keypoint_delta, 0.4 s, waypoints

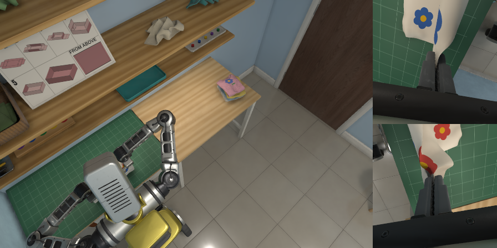R -394 1312 508, -15 98 16, -68 -22 70, 2. L -579 1368 335, -15 98 15, 68 22 -70, 3. Base. Camera 2303, -2 86 50, 100 3 0

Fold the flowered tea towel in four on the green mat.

R503534482522502480527509473 L506542481522501477528508471 B500500500
